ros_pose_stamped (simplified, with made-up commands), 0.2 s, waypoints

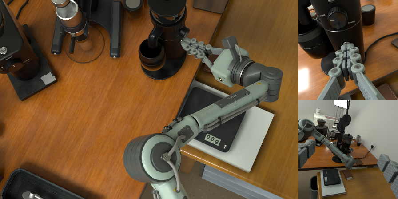R 350 77 462, 37 93 -7, 93 -36 4, 116. L 587 544 103, 23 89 -40, 97 -25 0, 0. Camera 181 369 1153, 22 19 -96, 42 -91 -9
right_pose: {position: {x: 0.3497, y: 0.0768, z: 0.4620}, orientation: {x: -0.595, y: -0.424, z: -0.572, w: 0.372}}
right_gripper: {position: 0.1160}
left_pose: {position: {x: 0.5871, y: 0.5438, z: 0.1033}, orientation: {x: -0.662, y: -0.513, z: -0.432, w: 0.334}}
left_gripper: {position: 0.0000}

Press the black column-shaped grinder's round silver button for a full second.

right_pose: {position: {x: 0.3501, y: 0.0782, z: 0.4617}, orientation: {x: -0.596, y: -0.424, z: -0.572, w: 0.372}}
left_pose: {position: {x: 0.5772, y: 0.5060, z: 0.1095}, orientation: {x: -0.662, y: -0.517, z: -0.427, w: 0.335}}
left_gripper: {position: 0.0400}
